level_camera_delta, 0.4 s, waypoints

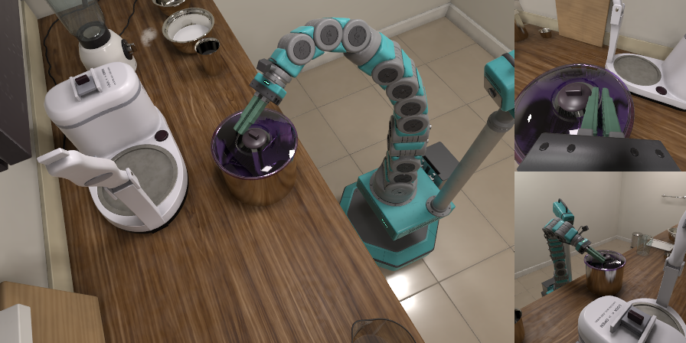R -121 708 557, -63 48 -61, -69 0 72, 6. Camera 1798, -10 85 52, 99 11 0

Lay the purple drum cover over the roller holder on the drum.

R499498500500500501511
